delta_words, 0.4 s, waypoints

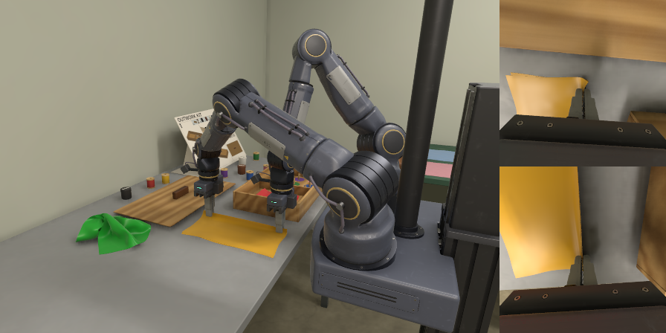R 95 489 935, 0 100 0, 43 0 90, 2. L -131 489 1045, 0 100 0, 43 0 90, 2. Base. Camera 510, 0 30 95, 100 -1 0

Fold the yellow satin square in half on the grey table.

R right 1 down 1 away 4 cw 1 open 18 L right 1 up 1 away 3 tipaway 0 open 18 B500500500
